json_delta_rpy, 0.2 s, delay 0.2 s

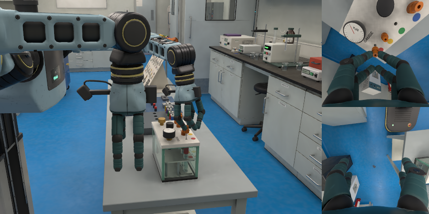R 350 -384 279, 0 0 -100, 0 100 0, 112, tips 19 -66 131, 19 66 131, -19 66 131, -19 -66 131. L 529 -53 185, 15 -14 -98, 68 73 0, 7, tips 18 11 131, 19 -12 130, -19 -8 129, -19 7 129. Base. Camera 375 -918 540, 6 95 -32, 100 -7 0

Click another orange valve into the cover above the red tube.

{"left": {"position": {"x": 0.3, "y": -0.1, "z": -6.2}, "grip": 0.00}}
